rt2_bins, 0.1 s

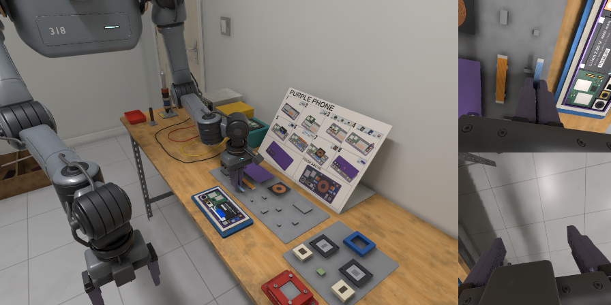R 598 -102 99, 0 0 -100, 0 -100 0, 94. L 360 306 41, 0 0 -100, 3 -100 0, 7. Base. Camera 973 -103 603, -73 45 -52, 53 85 -1

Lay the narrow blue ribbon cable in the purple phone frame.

0 128 128 128 128 128 128 0 137 115 131 128 128 127 243 128 128 128
